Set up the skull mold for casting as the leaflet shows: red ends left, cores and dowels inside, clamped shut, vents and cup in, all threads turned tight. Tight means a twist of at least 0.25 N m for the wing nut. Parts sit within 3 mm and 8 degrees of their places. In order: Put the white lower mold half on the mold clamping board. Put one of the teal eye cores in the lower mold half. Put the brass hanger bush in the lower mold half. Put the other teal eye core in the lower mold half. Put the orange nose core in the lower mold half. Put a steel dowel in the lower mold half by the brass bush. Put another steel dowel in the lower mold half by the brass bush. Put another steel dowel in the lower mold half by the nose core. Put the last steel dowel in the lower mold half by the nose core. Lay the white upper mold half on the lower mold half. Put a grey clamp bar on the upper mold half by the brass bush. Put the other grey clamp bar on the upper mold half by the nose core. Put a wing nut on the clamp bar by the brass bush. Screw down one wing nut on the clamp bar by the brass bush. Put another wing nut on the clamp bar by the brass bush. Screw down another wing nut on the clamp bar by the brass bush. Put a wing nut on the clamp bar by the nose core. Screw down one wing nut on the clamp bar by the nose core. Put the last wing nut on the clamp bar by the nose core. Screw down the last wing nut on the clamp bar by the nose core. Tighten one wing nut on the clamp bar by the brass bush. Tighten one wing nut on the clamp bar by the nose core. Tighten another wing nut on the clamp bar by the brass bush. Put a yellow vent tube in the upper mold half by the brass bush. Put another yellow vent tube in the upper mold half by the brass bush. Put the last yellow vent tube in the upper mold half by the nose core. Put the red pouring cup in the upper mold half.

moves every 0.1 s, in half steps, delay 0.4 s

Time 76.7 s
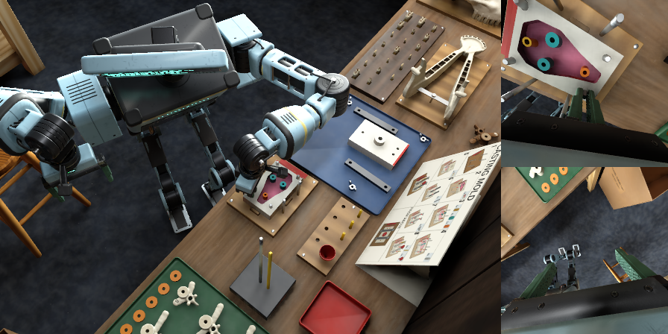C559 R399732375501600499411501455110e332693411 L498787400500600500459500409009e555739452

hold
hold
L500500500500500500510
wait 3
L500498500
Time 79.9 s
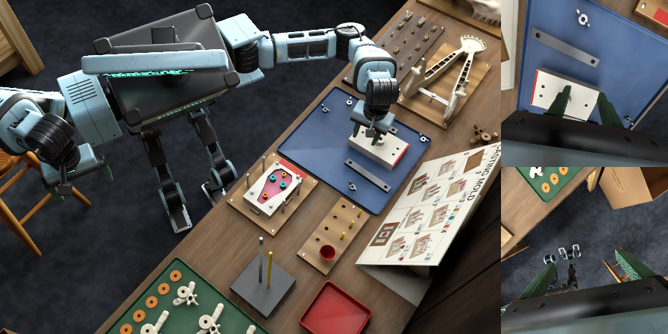C559 R399732375501600499411501455110e332694411 L592778444500600500420500560050e576747515

hold
hold
hold
L502520498
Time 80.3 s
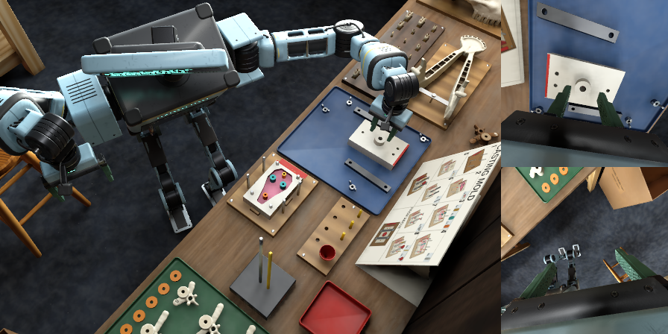C559 R399732375501600499411501455110e332693411 L600781447499600500423500564050e575747518

L502538498
L502544500500500498500
L500538500
L500522500
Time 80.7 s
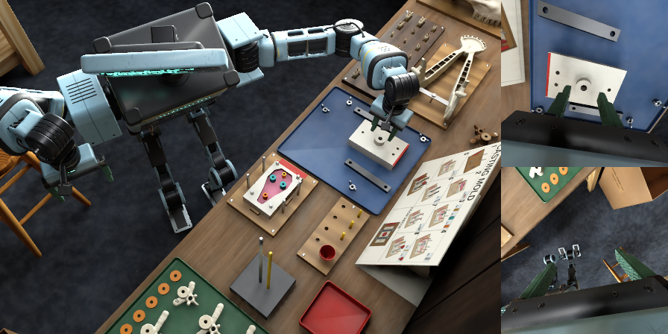C559 R399732375501600499411501455110e332693411 L600782447500600500423500563050e575747518

L500508500500500500460
L500500500500500500460
L500500500500500500460
L500498498500500500466
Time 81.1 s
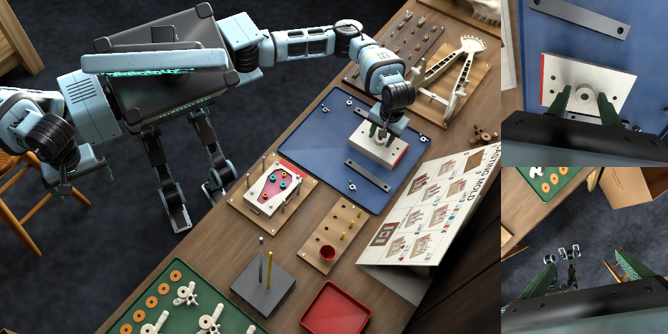C559 R399732375501600499411501455110e332693411 L600790447501600500423501563050e575749519

hold
L500490500
L498478498
L484464491500498500500
L466458483500494500500
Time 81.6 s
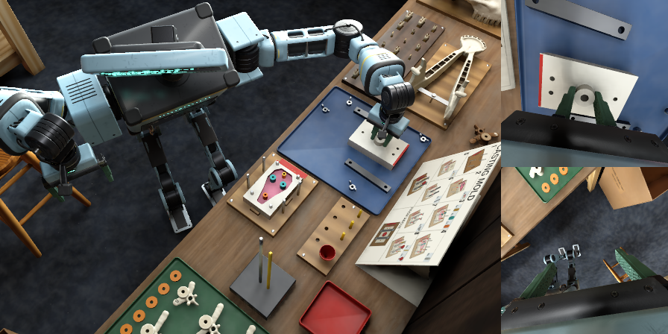C559 R399732375501600499411501455110e332693411 L600790447501600500423501563034e575749519

L443446471500484500500
Re500502500 L427438463500474500500e503480469
L415446457500462500500e504478462
L408456454500452500500e503482456
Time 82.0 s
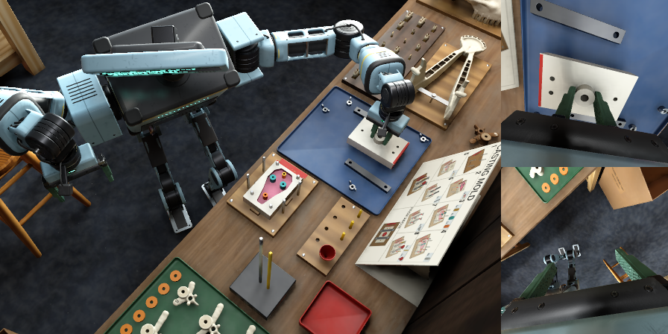C559 R399732375501600499411500455110e332693411 L595783445501600500420500560034e575748518

L406462453500444500500e501486447
L404462453500440500500e498482443
Re502500500 L404462451500436500500e496468442
L404462451500434500500e491458439
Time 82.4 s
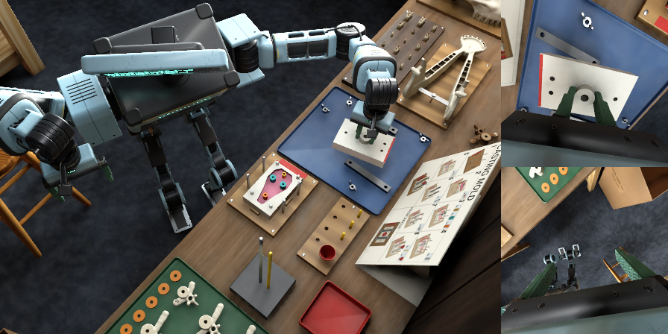C559 R399732375501600499411500455110e332693411 L576773436501600500406501533034e576745510

L404466451500434502500e485448442
L404470451500434502500e481448439
L404472451500434500500e477458433
L401476450498438500500e473460430
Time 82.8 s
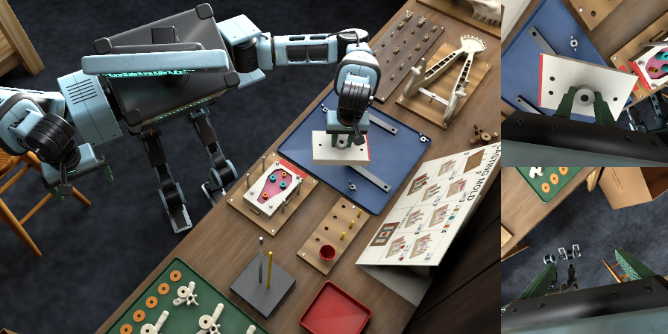C559 R399732375501600499411500455110e332693412 L558766427501600500400501492034e575738497

L402482452500444500500
L404486451500450500500
L413498455498462500500
L427514463498474500500
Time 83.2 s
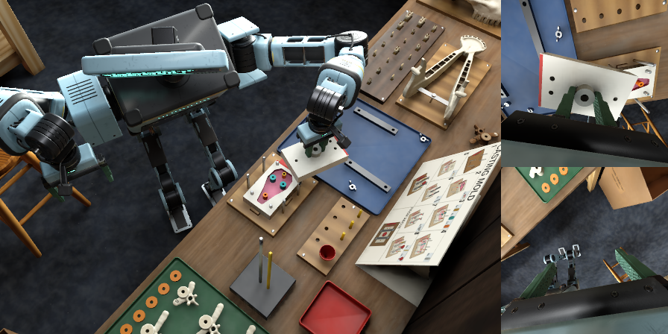C559 R399732375501600499411500455110e332693412 L537761417500600500415500447034e570729483

L447540474500486500500e482502463
L466558485e493518475
L482558492e501524487
L493542495e503516495
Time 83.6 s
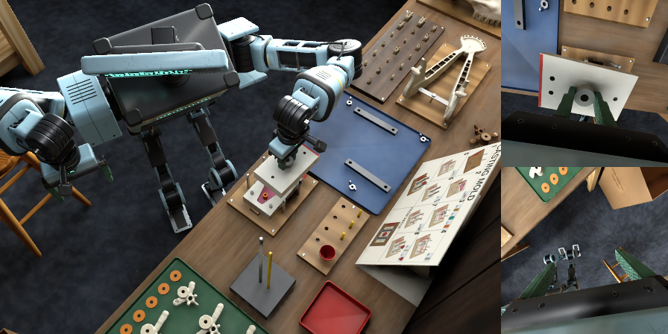C559 R399732375501600499411500455110e332693411 L519761407500600500434500425034e563724469

L498520500
hold
hold
hold
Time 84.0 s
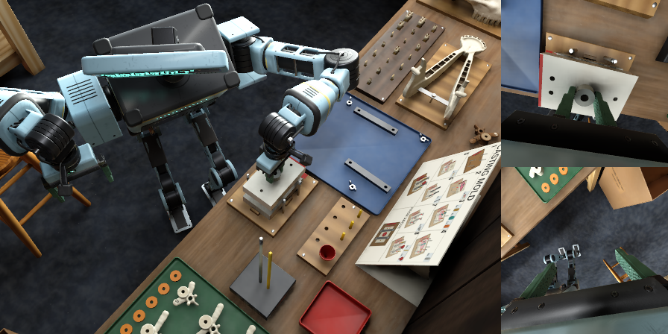C559 R399732375501600499411500455110e332693412 L514773405500600500436500423034e562728465

L500498498
L500502498
L498506500
L498508502
L500508500500498500500
L500510500
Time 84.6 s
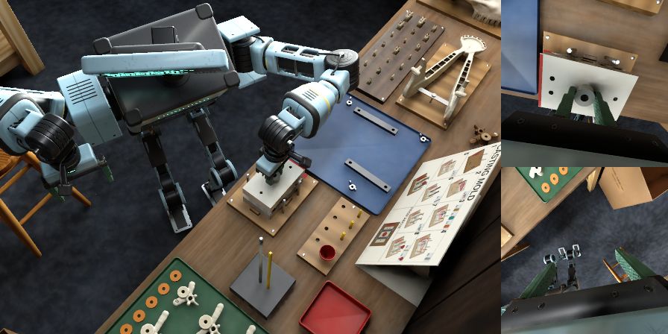C559 R399732375501600499411501455110e332693411 L514774405500600500436500423034e562729465

L500508500500500500500
L500508502
L500508500
L500508500
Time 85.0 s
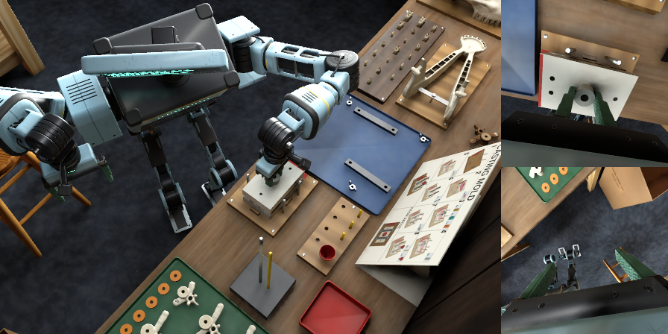C559 R399732375501600499411501455110e332693411 L514777405500600500437500423034e562730465

L500506500
hold
hold
L500498500500500500500
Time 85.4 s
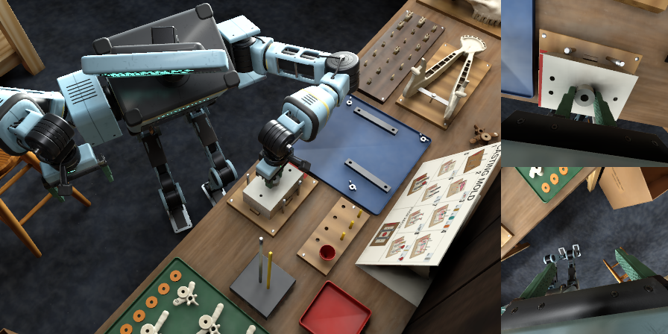C559 R399732375501600499411501455110e332693412 L514779405500600500436500423034e563731465

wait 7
L500496500500500500510
L500500500500500500508
hold
hold
hold
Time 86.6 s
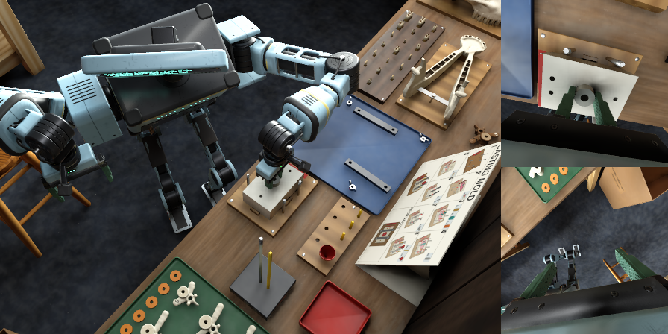C559 R399732375501600499411501455110e332693411 L514779405500600500436500423034e563731465

L500494500
L500486500
L504470501
L511456502500500500494
L531452503
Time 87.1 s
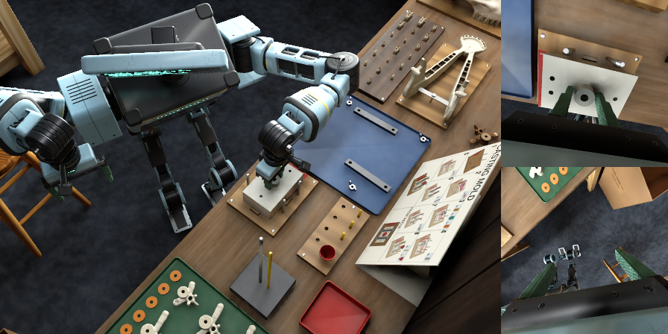C559 R399732375501600499411501455110e332693411 L514779405500600500436500423042e563731465

L557462506
L584482509
L599506512502502500500e527514549
L607522512e525516548
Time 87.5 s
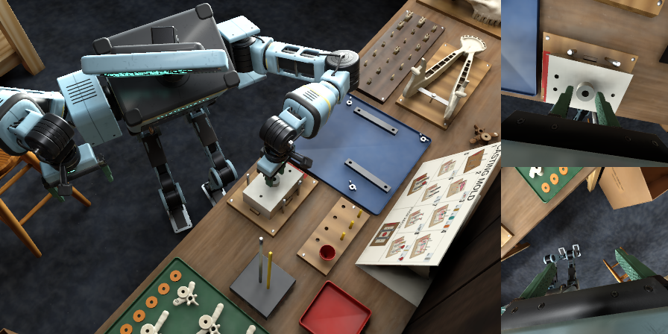C559 R399732375501600499411501455110e332693412 L517771405500600500436500423036e563728467

L609526511500502498500
L607528512500504498500
L607530512
L607532512500502500500
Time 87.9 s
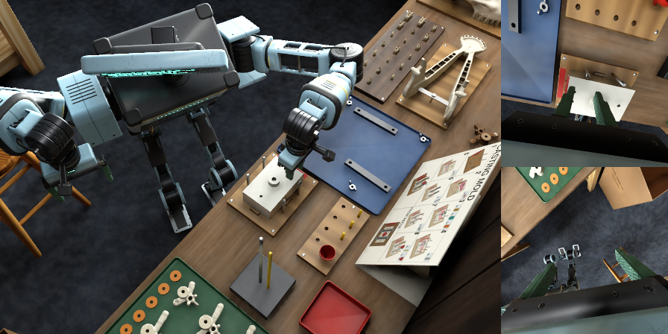C559 R399732375501600499411501455110e332694411 L534770407499600501436500423036e568731476

L607532512500502500500e511516530
L606532510500502498500e507510523
L604532510500502498500
L603536511500502498500
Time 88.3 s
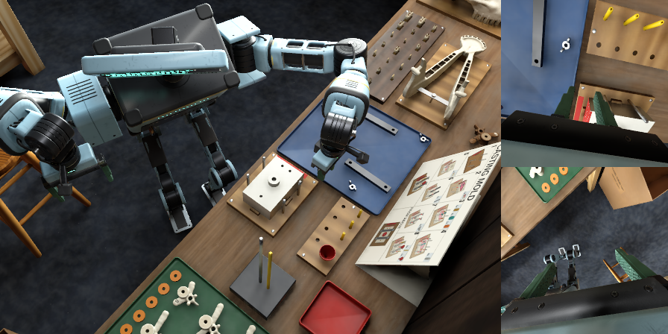C559 R399732375501600499411501455110e332694412 L560777410500600501434500425036e572736484

L596540510
L579536508
L552530505
L527518502
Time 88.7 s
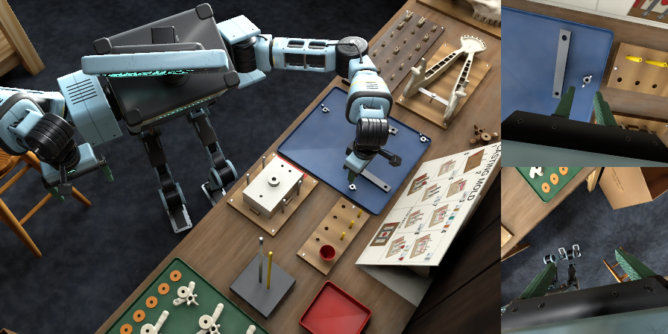C559 R399732375501600499411501455110e332694412 L580783411500600501433500426036e573740488

hold
L502500498
L500500498
hold
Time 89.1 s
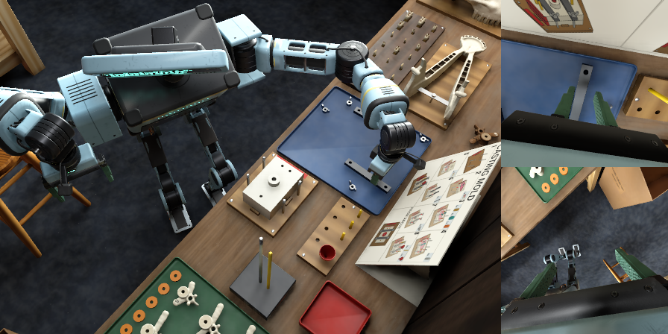C559 R399732375501600499411501455110e332694412 L595790413500600501433500426036e574743487

L498510500500502500500
L498524498
L498532498
L500532500
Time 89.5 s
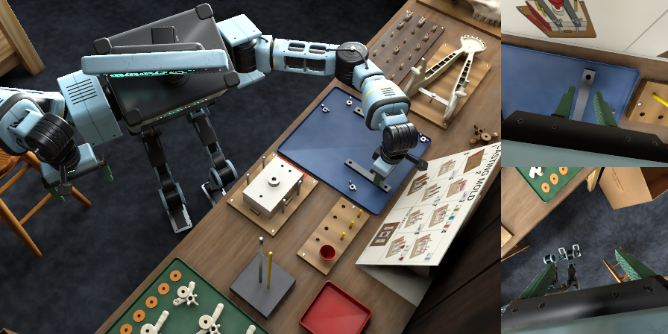C559 R399732375501600499411501455110e332694412 L595790413501600500433501426036e573743487

L500522500e500500502
L500510500
L500500500498500500500
hold
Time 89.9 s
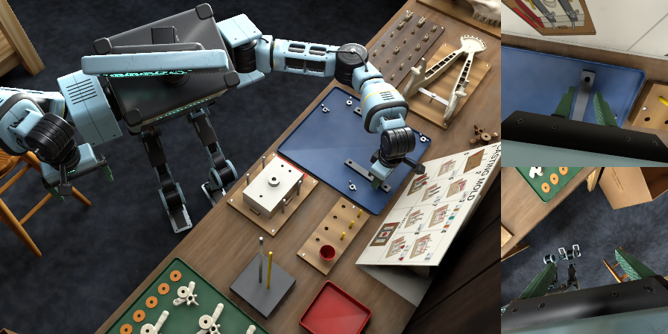C559 R399732375501600499411501455110e332694411 L595797413500600500432501427036e574745487

L500500500
L500500500500500500464
hold
L500500500
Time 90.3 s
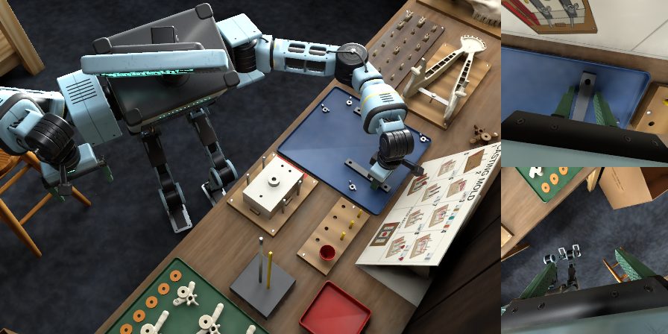C559 R399732375501600499411501455110e332693411 L595798413500600500432500427036e574745487

hold
hold
L500494500
L500484500
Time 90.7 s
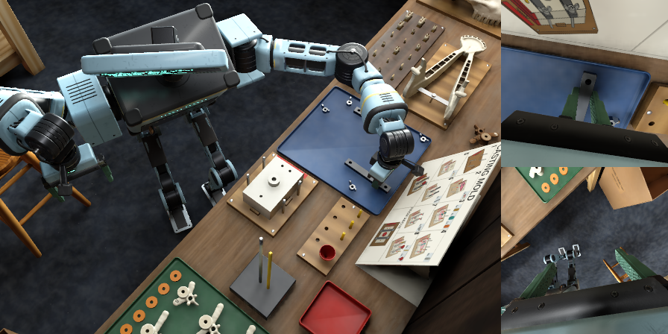C559 R399732375501600499411501455110e332693411 L595798413500600500432500427021e574745487

L491474498
L475468497
L454458496
L435448493
L420448491500498502500
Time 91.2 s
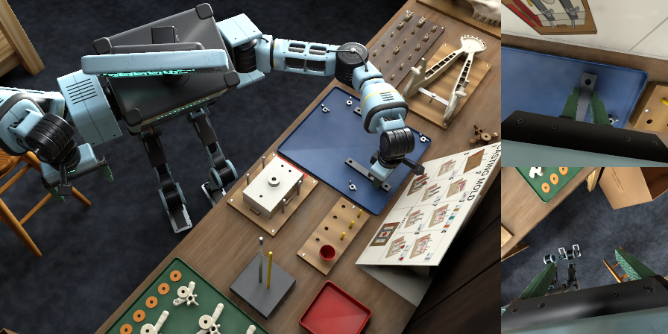C559 R399732375501600499411501455110e332693411 L594794412500600499432500427021e574744487

L410456491
L404464490502498502500e494480491
L403466488500496502500e492474481
L403468488500496502500
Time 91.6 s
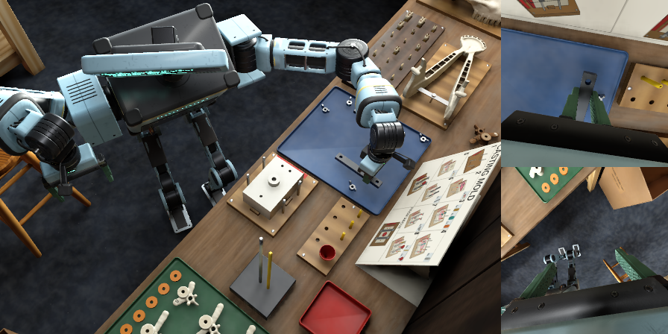C559 R399732375501600499411501455110e332693411 L581785411500600499432500426021e574740488

L402468490
L402470490500498500500
L402472490500496500500
L404478490e481476461
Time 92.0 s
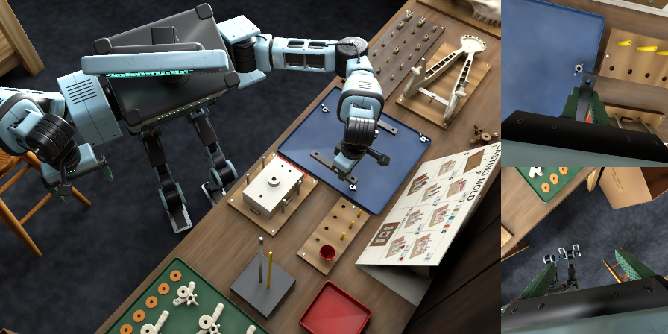C559 R399732375501600499411501455110e332693412 L561777409500600500434500425021e572736485

L408488489e479476460
L425498492
L448504495500498502500
L472504496
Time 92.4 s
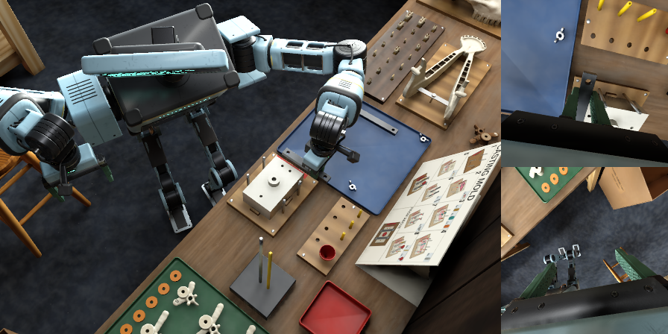C559 R399732375501600499411500455110e332693412 L540772407500600500436500423021e569732478

L489502498
L498500500
hold
hold
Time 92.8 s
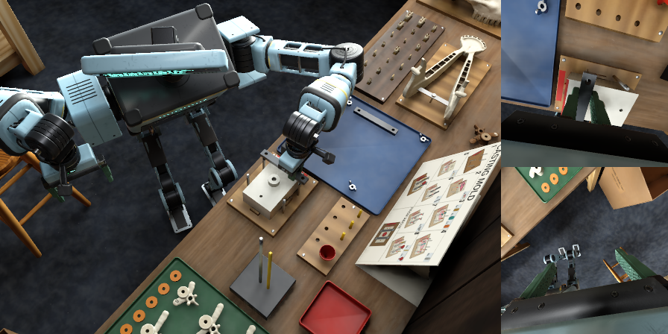C559 R399732375501600499411501455110e332693411 L528772406500600500437500423021e566730472

L500502500
L500506502
L500508502
L500510502
L500510500
L500510500
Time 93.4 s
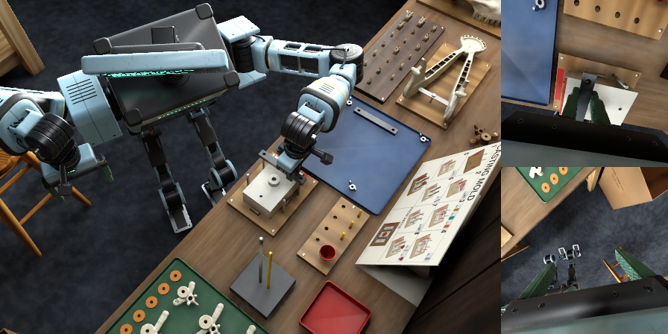C559 R399732375501600499411501455110e332693412 L527772406500600500437500423021e566731472

L500510500
L500510500
L500510500
L500510500
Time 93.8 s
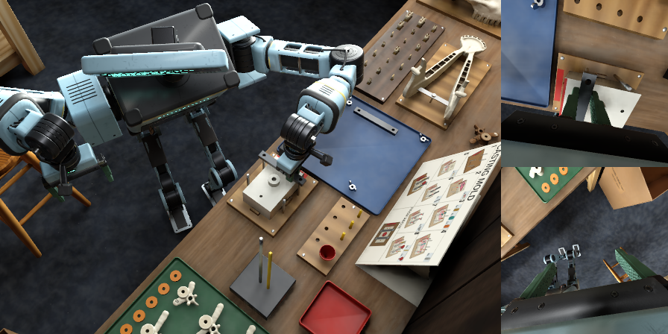C559 R399732375501600499411501455110e332693412 L527775406500600500437500423021e567732472

L500510500
L500510500
L500510500
L500510500
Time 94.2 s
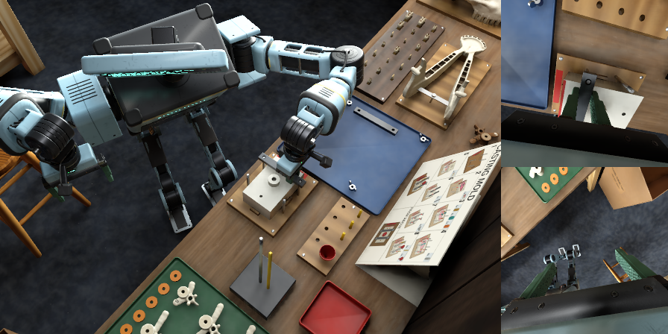C559 R399732375501600499411501455110e332693412 L527777406500600500437500423021e567733472

L500508500
hold
hold
L500500500
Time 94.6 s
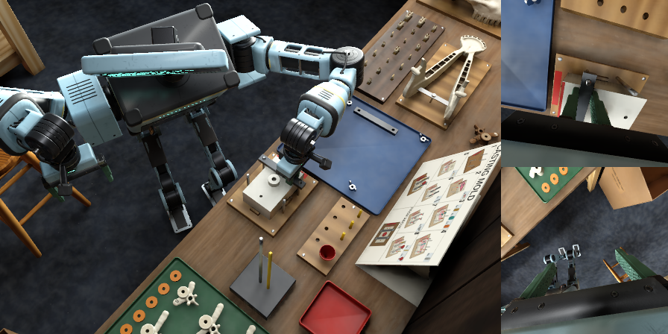C559 R399732375501600499411501455110e332693412 L527779406500600500437500423021e567734472

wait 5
L500500500500502500510
L500500500500502500509
hold
hold
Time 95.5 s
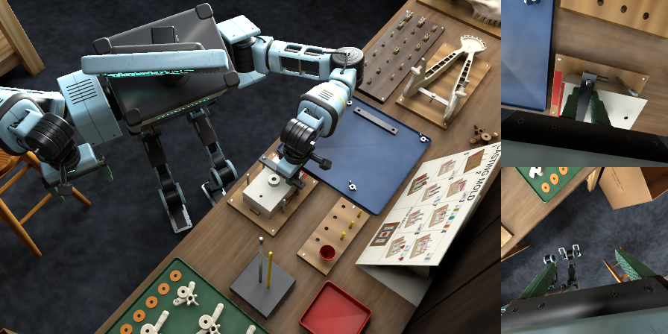C559 R399732375501600499411501455110e332693412 L527779406500600500437500423021e567734472

L500494500
L500484500
L508472509
L524466526
L542472544500500500506
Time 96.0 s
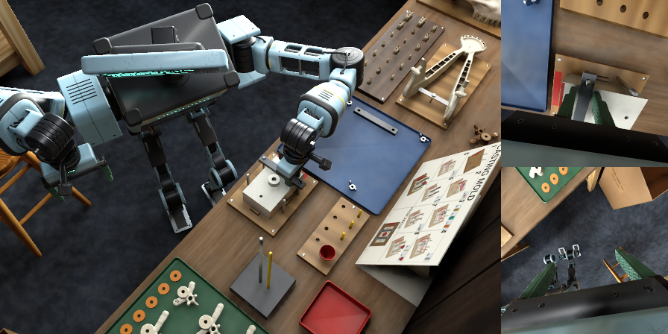C559 R399732375501600499411501455110e332693412 L527779406500600500436500423030e567734472

L557484557
L566498568
L573506572502498500500e524516591
L576510576e519516596
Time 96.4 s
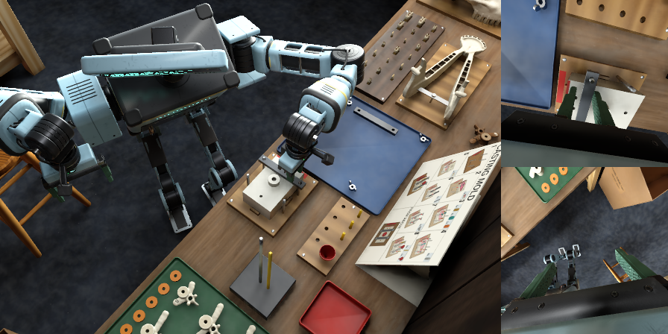C559 R399732375501600499411501455110e332693411 L532773411500600500436500423033e569732478

L576510578
L574512578
L576514576
L576514576
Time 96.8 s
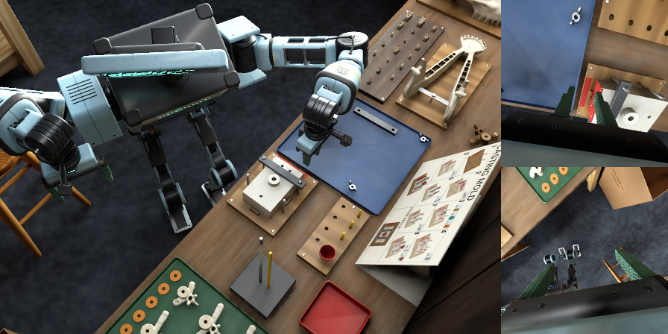C559 R399732375501600499411501455110e332694412 L548773426500600500436500423036e574736497

L574516576
L574520576
L574522576
L575524574
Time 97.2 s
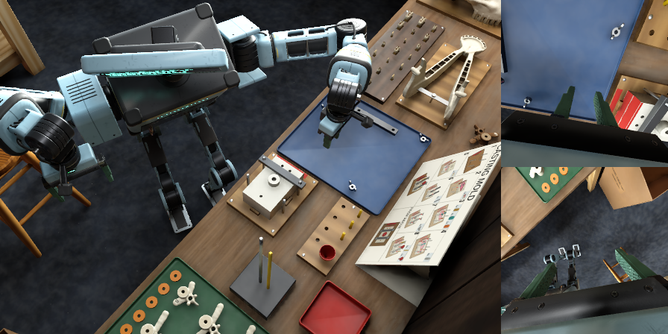C559 R399732375501600499411501455110e332693411 L562776441500600500436500423036e575742517

L573526572
L571532573
L568534569
L555532556
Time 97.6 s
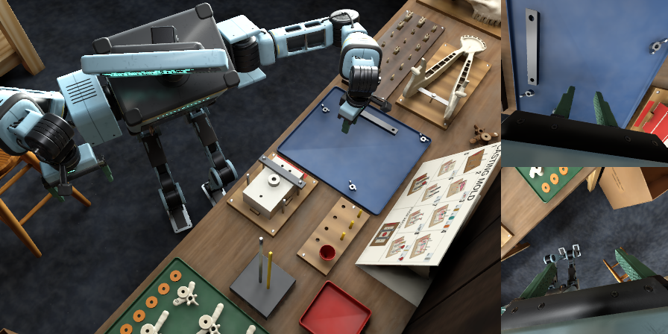C559 R399732375501600499411501455110e332693411 L578780457500600500436500423036e572747533

L539526539e489512525
L521518522e495510513
L508508509e499504506
Le500500502
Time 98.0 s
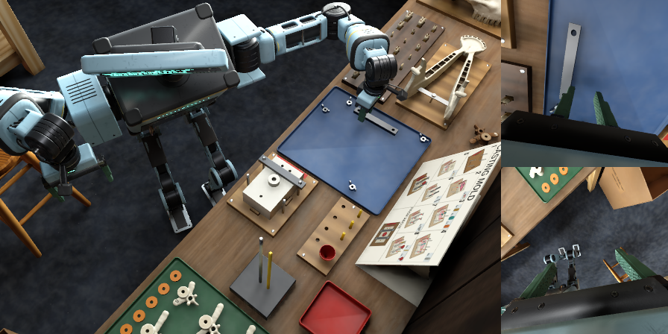C559 R399732375501600499411501455110e332693411 L594787473500600500436500423036e567750544

hold
hold
L500516500
L500532500500498500500
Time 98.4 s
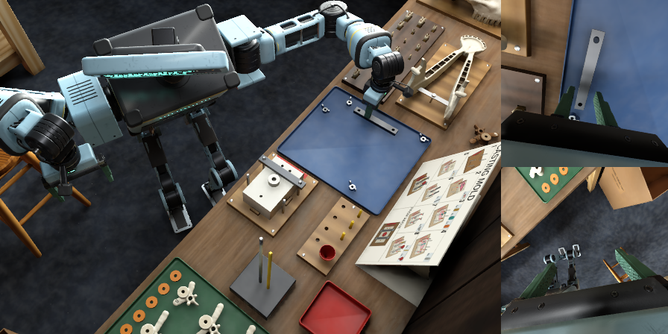C559 R399732375501600499411501455110e332694412 L597790476500600500436500423036e566751545

L500538500
L500534500
L500520500
hold
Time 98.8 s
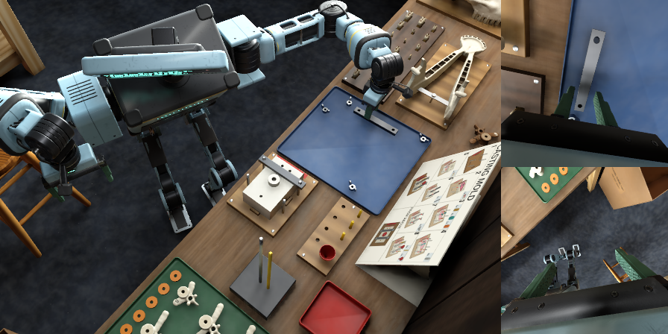C559 R399732375501600499411501455110e332694412 L597793476500600500437500422036e566751546

hold
L500500500500500500464
hold
hold
